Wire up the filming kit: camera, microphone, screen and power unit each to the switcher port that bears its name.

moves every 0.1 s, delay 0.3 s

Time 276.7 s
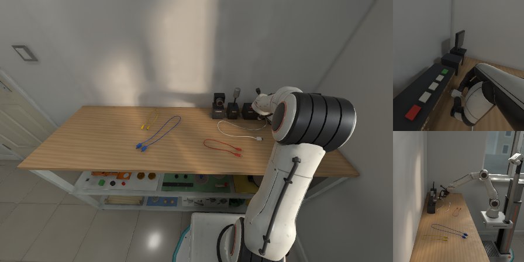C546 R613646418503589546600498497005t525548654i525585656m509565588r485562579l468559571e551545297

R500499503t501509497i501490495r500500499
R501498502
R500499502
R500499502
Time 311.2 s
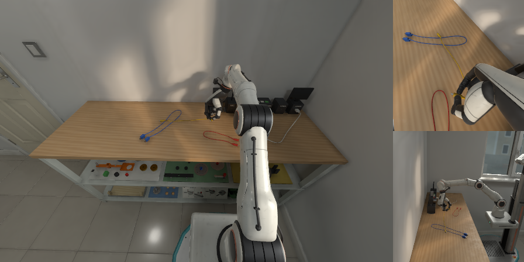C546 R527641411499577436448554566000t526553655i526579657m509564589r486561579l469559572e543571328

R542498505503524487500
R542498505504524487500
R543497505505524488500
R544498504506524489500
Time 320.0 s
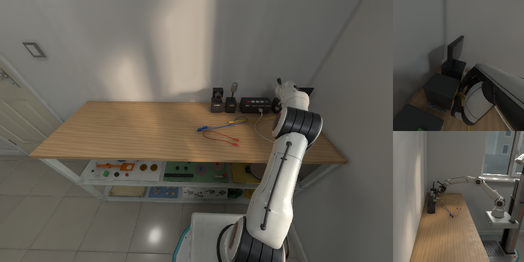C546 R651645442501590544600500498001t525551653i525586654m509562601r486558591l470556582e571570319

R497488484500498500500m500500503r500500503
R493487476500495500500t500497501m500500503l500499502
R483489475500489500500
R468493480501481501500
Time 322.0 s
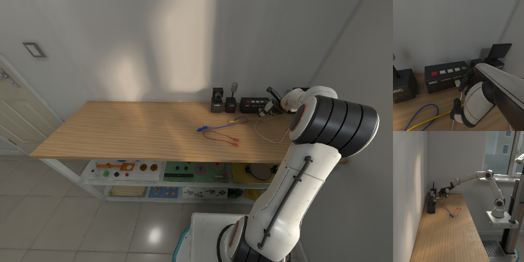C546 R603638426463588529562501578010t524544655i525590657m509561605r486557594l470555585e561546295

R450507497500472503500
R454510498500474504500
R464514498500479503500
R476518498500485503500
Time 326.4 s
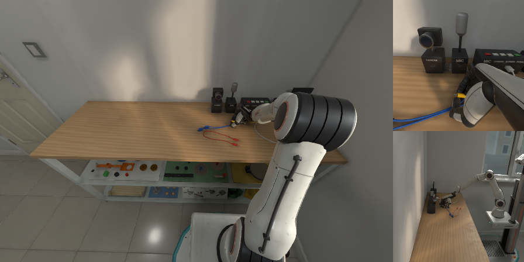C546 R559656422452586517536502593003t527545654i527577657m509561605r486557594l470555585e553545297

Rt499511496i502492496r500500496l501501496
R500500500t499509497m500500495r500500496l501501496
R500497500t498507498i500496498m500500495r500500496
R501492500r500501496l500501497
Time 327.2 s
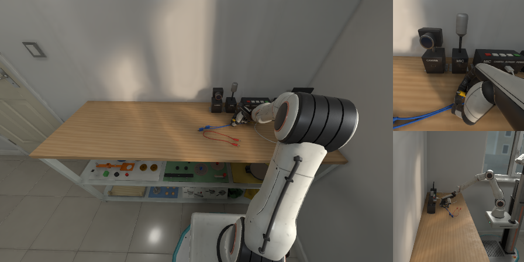C546 R559654421452586517536502593000t525555653i527571654m509561596r486558586l470557577e553545297

R500494499t500503499m500501497r499502498
Rm500502498r499502498l500501499
Rm500502498
Rr500501499
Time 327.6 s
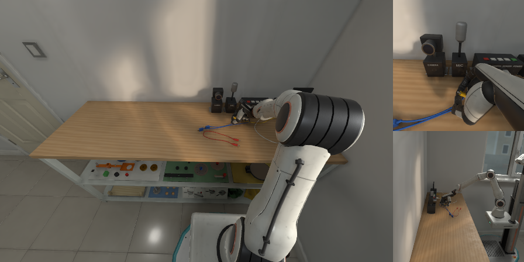C546 R559650421452586517536502593000t525554654i527571655m509562591r486559581l469559573e552544294

hold
hold
hold
R500500493501494500500
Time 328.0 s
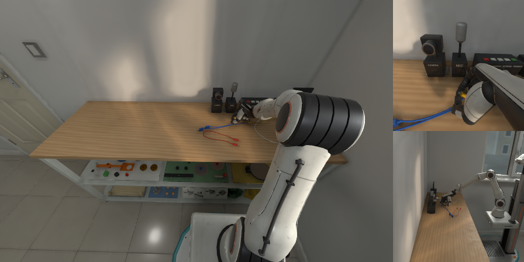C546 R559649421452586517536502593000t525554654i527572655m509564589r486560580l469560573e552543294

R501501487501489500500
R502502485500487500500t500504499
R501502485500486500500t500505498i501497498
R501503484500486501500t500506498i501496498
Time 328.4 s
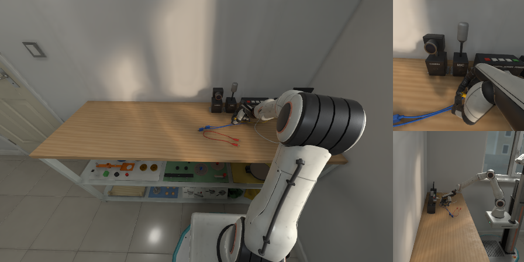C546 R559650419451586514531501595000t525554654i527572655m509564589r486561580l469560573e553544294

R501503484500486501500t500507497i501495497
R501503484500486501500t500507497i501494497
R501502485500486501500t501508496i501493496
R501502485499486501500
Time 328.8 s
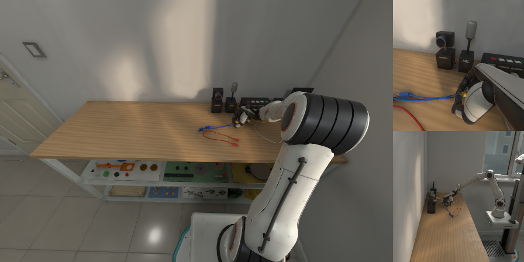C546 R559651413449586505511501599000t525555654i527572655m509564589r486561580l469560573e556545295

R501503486499487501500i501494497
R501506491500492500500r500501499
R500508496500497500500
R499506498
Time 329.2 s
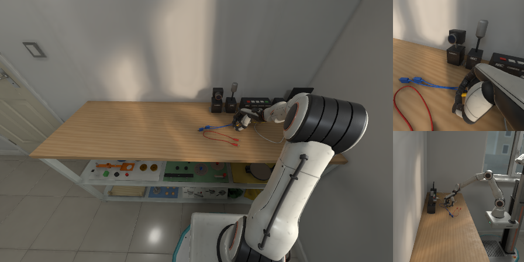C546 R559653406449586494490501600000t525556653i527570655m509564589r486561580l469560573e559547297

hold
hold
Rt501504498i501498499m500501497r499501497l500501497
Rt500501500i500501501r499501498l500501498
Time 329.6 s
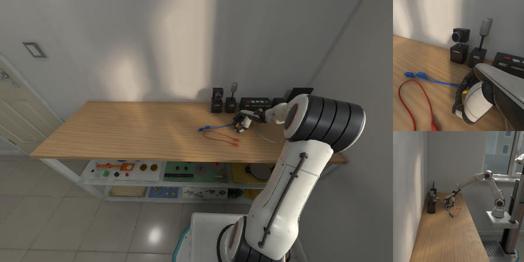C546 R560654405449586492486500599000t524555653i527570655m509564589r486561579l469560573e561548299

Rt500498500i499506501m500499502r500499501l501499501
Rt500492501i498514502m500496510r500497509l502497508
Rt500489501i497518502m499498516r501496511l501496509
Ri497518503m499499513
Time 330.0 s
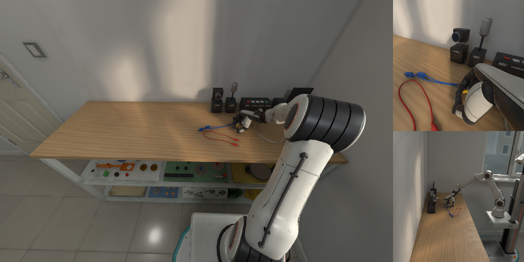C546 R560654405449586492486500599000t524554654i528571655m510565586r485562578l468561570e561548299

Ri497515503r500500503
Rt500499500i497511504m500500503r500500503l501500502
Ri497510504m500501502r499500503l501500502
Ri497509505l501500502
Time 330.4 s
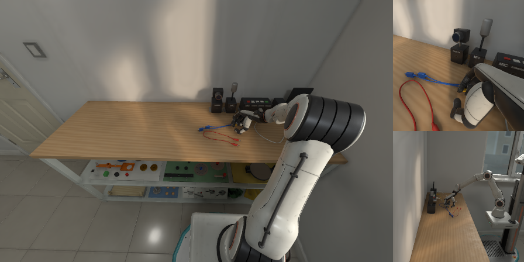C546 R560654405449586492485500599008t524544655i526586654m509561603r486557589l469556580e561548299

Ri497509505r499500503l500500503
Ri498508506
R499505500498500500500
Rt501501500l501499501
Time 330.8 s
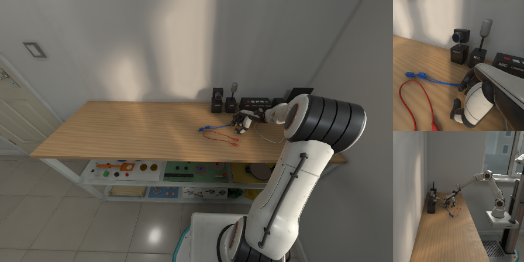C546 R560654404449586493485500599011t524543655i525589654m509562605r486558592l470556582e561548299

R499505500t501500500i497509505
R499499500
R500493502498499500500
R504494510498495500500i498506503
R510497518498490500500i500498499
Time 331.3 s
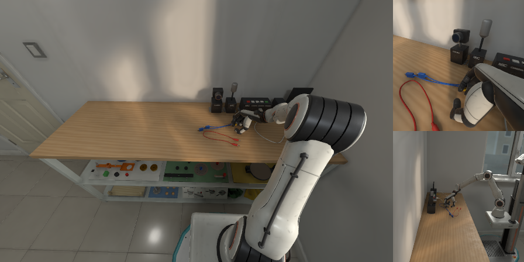C546 R560654405449586493485500599010t525544655i525589656m509562605r485557594l470555585e561548299

R513499522498488500500i501495497
R513500521499488501500i501494496
R508500512499492501500i501495497
R503500504i501498499
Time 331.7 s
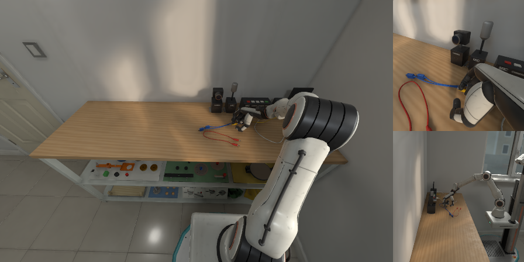C546 R562651408450586487478502597015t525543655i523597660m509562605r485557594l470555585e563551303

hold
hold
hold
R495500499502507499500i499500500
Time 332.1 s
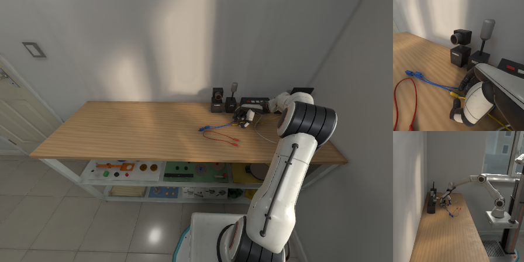C546 R566652413452585479466504594012t525544655i525591656m509562605r485557594l470555585e568560312

R492502498503512499500
R493503497502509500500
R497505496
R500504493
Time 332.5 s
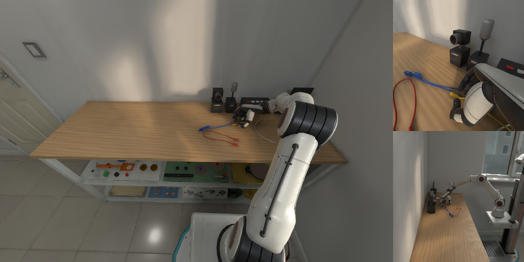C546 R565652414451585482470503595012t525544655i525591657m509562605r485557594l470555585e567558310

R501501489
R502499486
R503500484i500499500
R503500484
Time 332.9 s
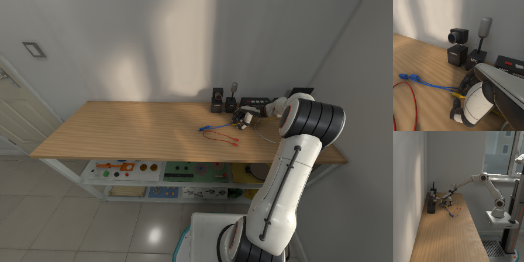C546 R563654413450586487478501597012t525544655i524591657m509562605r485557594l470555585e565555307

R503500485r501500500
R503500489
R502499494i500498500
R501497500
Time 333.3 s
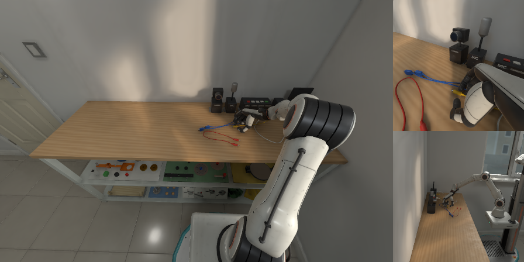C546 R564654406450586488478501598012t525544655i524591657m509562605r485557594l470555585e564552303

R501496504
R501497504
hold
hold
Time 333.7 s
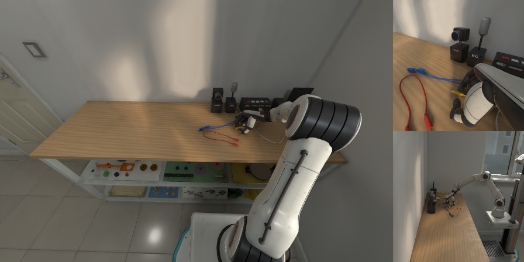C546 R565654404450586488478501598011t525544655i525590657m509562605r486557594l470555585e565551302

R500498499
hold
R500499500
hold
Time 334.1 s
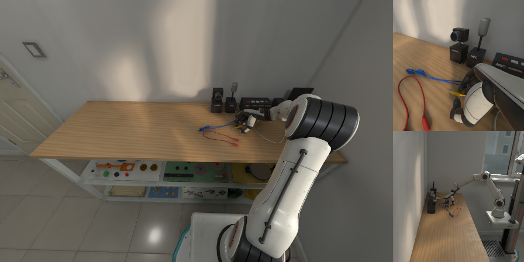C546 R566654405450586487478501597011t525544655i525590657m509562605r486557594l470555585e565552303

hold
hold
R497502502500497499500
R494505504500495499500
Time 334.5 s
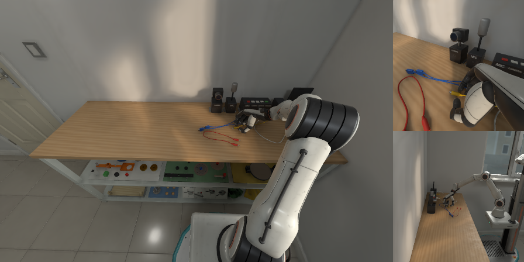C546 R566654405450586487478501597011t525544655i525590657m509562605r486557594l470555585e565552303

R494507504500496500500
R498506501
R500504499
Rt499500500i500501500
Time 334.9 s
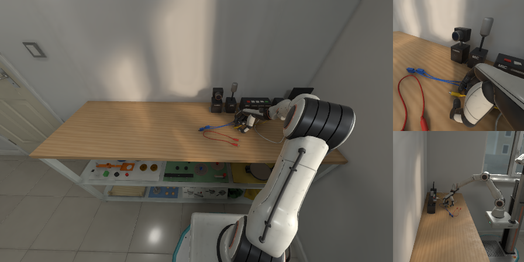C546 R565655406451586485474502597011t525544655i525590657m509562605r486557594l470555585e565553305

hold
Ri500502501
Rt499502501i500499501
Rt499504501i500496501
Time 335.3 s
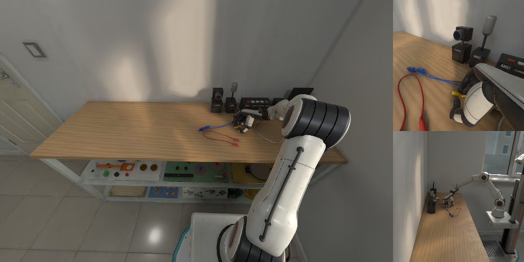C546 R564656407451586485472501596010t525543654i525589656m509562605r486557594l470555585e566554306

hold
Rt499504500i500496500
Rt499503500i500496500
Rt499503500i500496500
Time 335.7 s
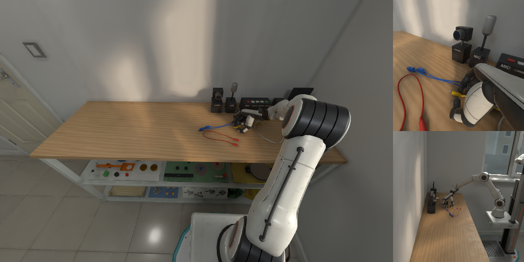C546 R564656407451586485473501596008t525545655i525588656m509562605r486557594l470555585e565554306

Rt499503500i500496500
Rt498503500i500496500
Rt499503500i501496500
Rt499504500i500499500
